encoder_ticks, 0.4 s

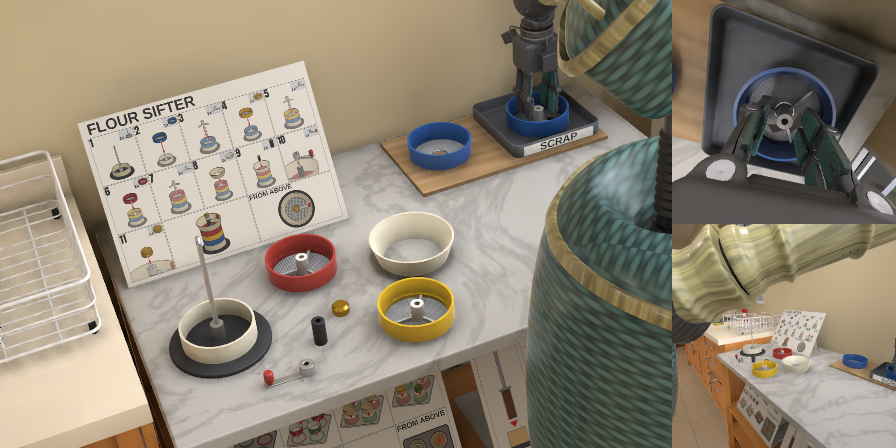R joints 153 63 -10 83 -57 -57 21, 607 -834 62, 0 -1 -100, -55 -84 1, 40. Torso joints 628. Camera -258 927 1208, 51 -63 -58, -82 -56 -11
3787,2762,1930,2990,1394,1398,2288,40,628

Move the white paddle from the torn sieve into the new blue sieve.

3773,2764,1935,2988,1395,1408,2288,40,628
